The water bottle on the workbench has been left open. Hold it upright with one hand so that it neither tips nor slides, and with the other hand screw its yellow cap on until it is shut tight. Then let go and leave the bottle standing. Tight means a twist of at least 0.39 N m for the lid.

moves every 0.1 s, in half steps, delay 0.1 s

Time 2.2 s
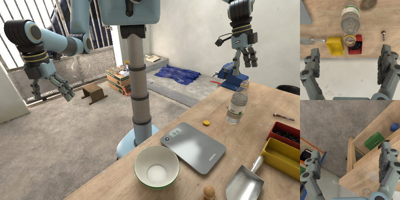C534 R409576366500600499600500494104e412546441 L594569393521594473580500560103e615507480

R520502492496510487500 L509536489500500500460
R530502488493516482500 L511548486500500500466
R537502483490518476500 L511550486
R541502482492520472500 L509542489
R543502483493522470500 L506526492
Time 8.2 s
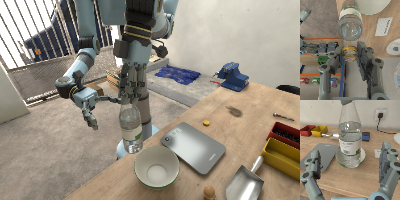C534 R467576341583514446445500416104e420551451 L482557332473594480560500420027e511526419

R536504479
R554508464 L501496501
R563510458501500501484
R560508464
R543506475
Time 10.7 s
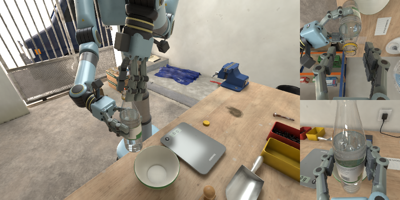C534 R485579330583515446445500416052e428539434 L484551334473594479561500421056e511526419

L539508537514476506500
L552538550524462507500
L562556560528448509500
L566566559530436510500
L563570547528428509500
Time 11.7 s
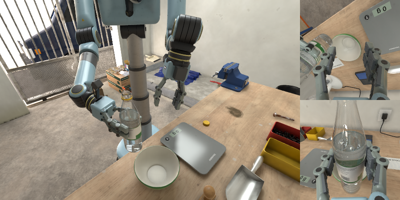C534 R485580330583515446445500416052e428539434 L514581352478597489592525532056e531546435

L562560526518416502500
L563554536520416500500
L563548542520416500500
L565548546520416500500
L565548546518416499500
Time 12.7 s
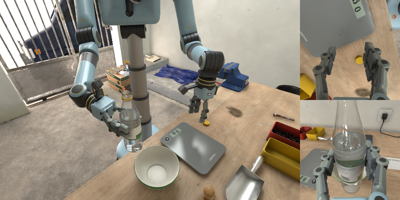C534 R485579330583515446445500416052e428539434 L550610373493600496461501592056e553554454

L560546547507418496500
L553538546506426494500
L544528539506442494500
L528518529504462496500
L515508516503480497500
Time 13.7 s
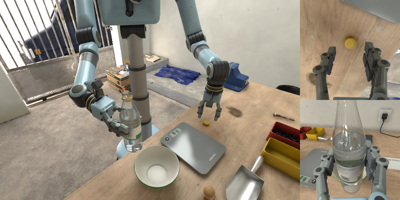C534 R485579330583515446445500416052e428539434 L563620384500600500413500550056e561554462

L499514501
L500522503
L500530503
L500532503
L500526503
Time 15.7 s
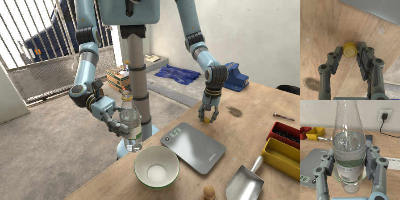C534 R485579330583515446445500416052e428539434 L562622384500600500414500550030e560555463

L458442463499498504500
L444434449499498504500
L435424440499498504500
L433418437500496503500
L435418437500494500500
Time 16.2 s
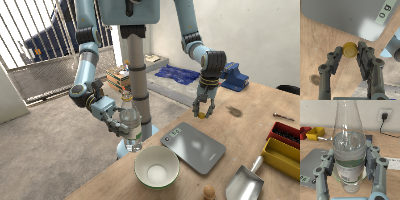C534 R485579330583515446445500416052e428539434 L547603370496600499412498548030e550553449

L435418437
L433418440500496500500
L428418441496496501500
L427420443491496503500
L427420443490498504500
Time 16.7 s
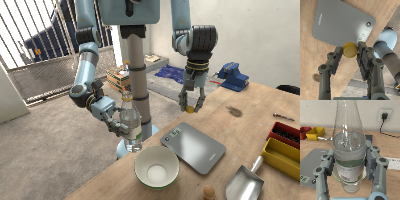C534 R485580330583515446445500416052e428539434 L529581352496600496410498545030e534544432

L428418441490498504500
L431416441489498503500
L435414443490498498500
L437410447494498494500
L435408454497500491500
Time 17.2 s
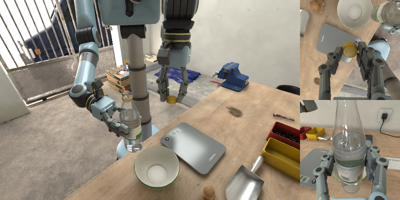C534 R485579330583515446445500416052e428539434 L510558336497599488410502543030e521528417

L427414465502502490500
L421424477506504492500
L412444491510510496500
L414466503513512502500
L431482509511510506500
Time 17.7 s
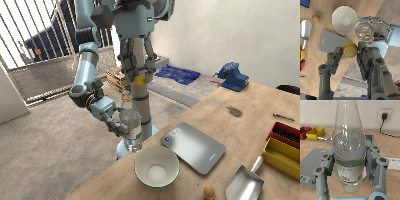C534 R485580330583515446445500416052e428539434 L488541331502600496413504549030e508504407

L455492511508506506500
L477498508
L493500504501502501500
hold
hold
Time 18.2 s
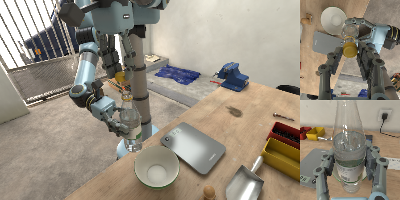C534 R485580330583515446445500416052e428539434 L482540332500600500414500552030e506498406

L503506503
L504516504
L506528506
L506534509
L504526507
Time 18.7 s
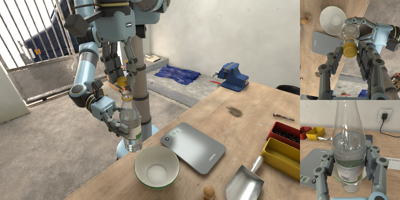C534 R485580330583515446445500416052e428539434 L483546333500600500415500552030e506503408

L501514504
L501504501
hold
hold
hold
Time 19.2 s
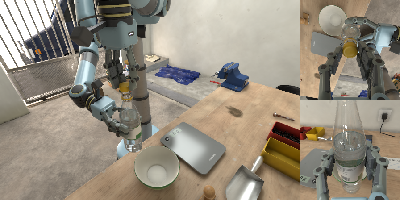C534 R485579330583515446445500416052e428539434 L483548333500600500414500552030e506504408

L499502501
L497506500
L497508500
L500508503
L501506504
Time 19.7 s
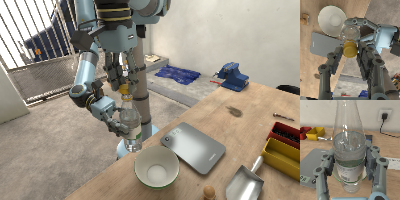C534 R485580330583515446445500416052e428539434 L483550333500600500414500552030e506504408

L501506504
L500508503
L501508501
L500508500
L499506501
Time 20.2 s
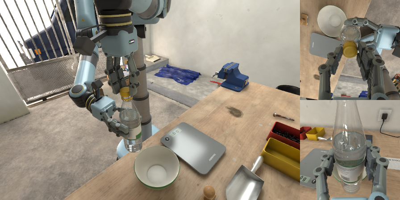C534 R485579330583515446445500416052e428539434 L483552333500600500414500552030e506505409

L500502503
hold
hold
L500502500
L500506500500504500500
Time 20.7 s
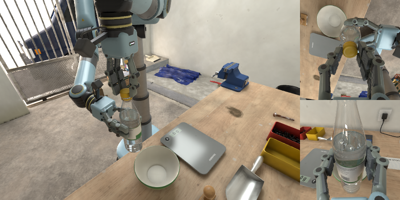C534 R485580330583515446445500416052e428539434 L483552333500600500414499552030e506505409

L501504501499522499500
L500504503499546499500
L500504503499576499500
L500504503499598499500
L501504501500608497500
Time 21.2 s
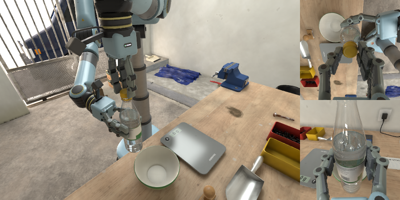C534 R485580330583514446445500416052e428539434 L483552333500600500453500588030e506506409

L499504501500610497500
L500504503501610499500
L500504503501610499500
L500504503500612500500
L500504503500612500500
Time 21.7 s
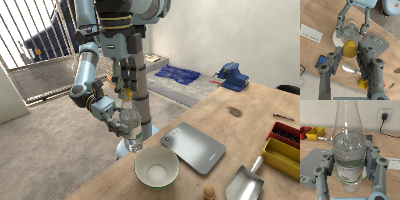C534 R485580330583514446445499416052e428539434 L483552333500600500551500586030e506505408

R500496500501500499500 L501504504500610497500
L501504504500610497500
L501504504501610499500
L501504504501610499500
L501504504501610499500
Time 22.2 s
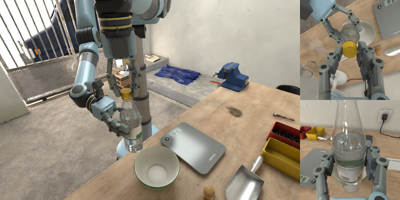C534 R485580330583514446446499416052e428539434 L483553333500600500600500501030e506505408

L501504504501610499500
L501502504500610497500
L501502504500610497500
L503502506501610499500
L501502504501610499500
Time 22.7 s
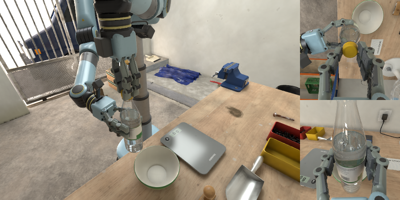C534 R485579330583514446446499416052e428539434 L482553333499600500552500415030e506505409

L503502503500604497500
L503502503500594497500
L503502503500574497500
L503502503500558497500
L503502503501550499500
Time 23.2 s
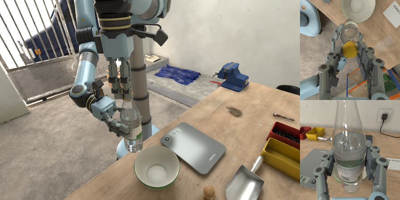C534 R485579330583514445445499416053e428539434 L482553333500600500478500403030e506505409

L503502503501548499500
L503502503500544497500
L503502506500538497500
L503502506501526499500
hold
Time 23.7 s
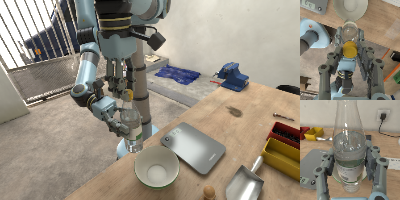C534 R485580330582515444444499417053e428540435 L482553333500600499448499415030e506506409

L503500503
hold
hold
R497496506500496497540
R497496506500496497540
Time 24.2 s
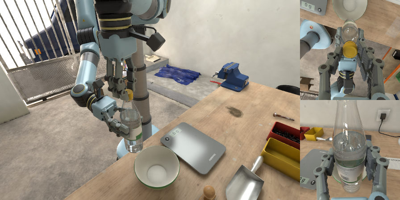C534 R485579330582514444444499417054e429540435 L482553333500600500447499415030e506506409

R497498503501494499540
R497502503503496500540
R499500504500498500530
R500502506
hold
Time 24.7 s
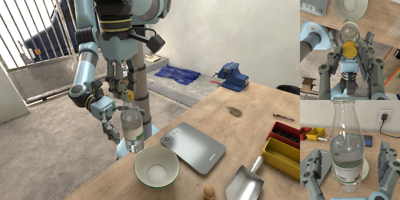C534 R485579330583514446446500416104e428539434 L483554333500600500446500416030e506505409

hold
R494498506
R484496513
R462492527 L501496501
R433488546 L507496501500498500500
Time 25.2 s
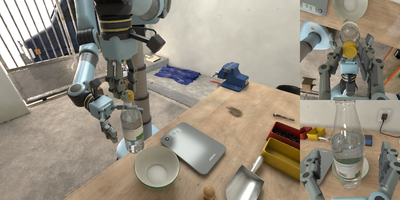C534 R481578333583514446446500416104e426543439 L483554333500600500446500416030e506505408

R419486554 L520496500500492500500
R425486552 L537496497497484500500
R447490538 L558498493497478500500
R474494520 L576500492500472500500
R491496508 L586500494501470499500
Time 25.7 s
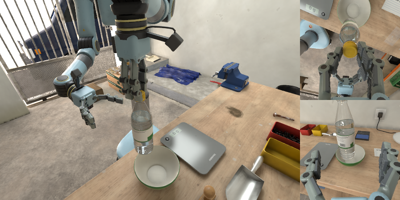C534 R464576344583514446445500416104e418553453 L495554332500600500460499408030e513510408

L589500497500468500500
L589502499500468500500
L588502501500468500500
L588502504501468499500
R500500500 L588502504500468500500
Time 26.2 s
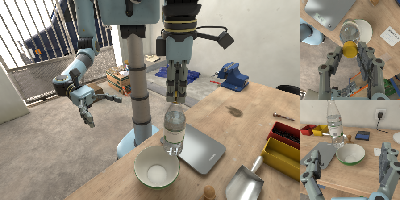C534 R464576344583514446446500416104e418553453 L519555331500600500490500401030e527515408

L590502504500468500500
L589502505500468500500
L589502508501468499500
L589502508499470499500
L589500511499470499500
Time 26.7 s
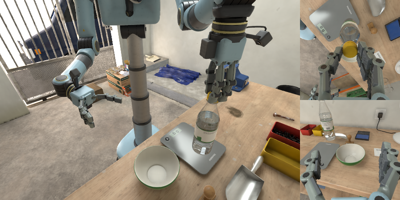C534 R464576344583514446446500416104e418553453 L544557332500600500520500402030e542518409

L589500511500468500500
L589500514501468499500
L589498516500468497500
L588498521499470499500
L587498523500470500500
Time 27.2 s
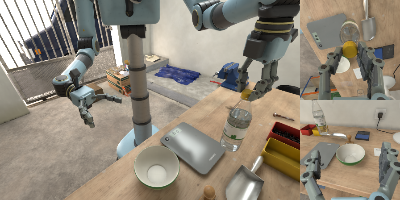C534 R464576344583514446446500416104e418553453 L569558336500600500548500412030e557518413

L587498529500468500500
L586500536499468499500
L583500542499470499500
L582500549500472500500
L579498557501474501500
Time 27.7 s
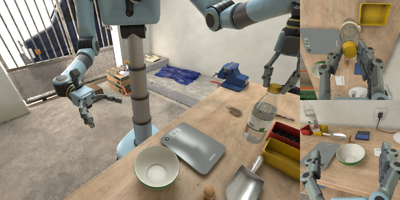C534 R464576344583514446446500416104e418553453 L592559346500600499571499430030e573520421

L574498567501474501500
L563500578500478500500
L550500588500482500500
L529500595500486500500
L505502596501492499500
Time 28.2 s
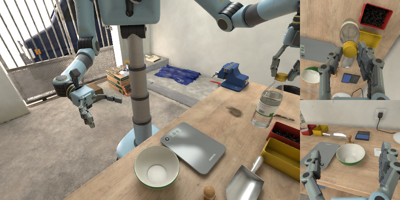C534 R464576344583514446446500416104e418553453 L608559367501600499584499445030e593524443

L479508590
L460512582
L454520567503502503500
L460526548
L474536528
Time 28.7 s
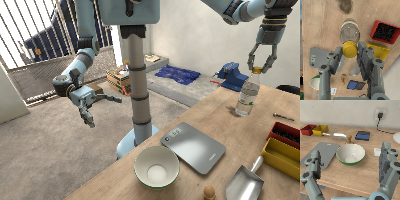C534 R464576344583514446446500416104e418553453 L599564387501600500584499446030e605521465

L486548511
L494550503
L500544500
L500532500
L499520501
